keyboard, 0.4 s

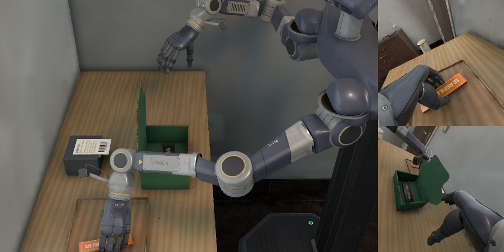R -35 811 1362, -18 97 -13, -67 -22 -71, 96, tips 15 -12 123, 21 106 124, 4 106 125, -13 107 122, -28 104 102. L -228 1028 788, -24 97 -4, -5 2 100, 31, tips 16 -21 125, 21 -69 126, 4 -67 126, -12 -64 122, -28 -64 109. Base. Camera 1830, 0 62 79, 100 0 0

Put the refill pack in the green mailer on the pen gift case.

L> d1 r13 w2 x16 thumb 0 0 1 index -1 4 -1 middle 0 3 -1 ring 0 1 -1 little 0 2 0
